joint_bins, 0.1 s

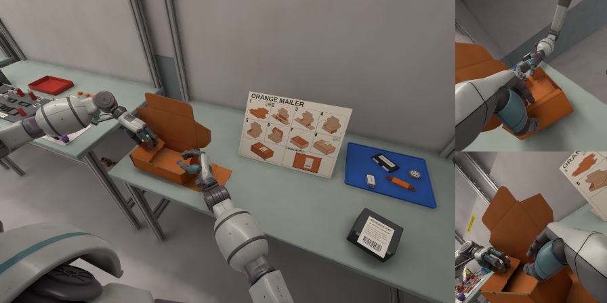R joints 51 50 -49 115 44 -1 78, 650 -25 83, 7 98 -19, 98 -3 21, 16, tips 24 40 153, 29 77 155, 7 77 154. L joints 82 56 -58 98 118 -65 -66, 674 185 78, -1 -29 -96, 3 96 -29, 40, tips 21 -27 153, 30 -86 154, 6 -89 154. Torso joints 408. Base. Camera 133 -469 772, 65 29 -71, 38 -92 -3

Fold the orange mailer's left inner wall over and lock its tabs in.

128 128 127 128 128 129 128 37 128 128 128 128 128 128 128 128 128 132 128 124 128 127 128 130 44 128 126 128 128 128 128 128 129 128 128 128 128 128
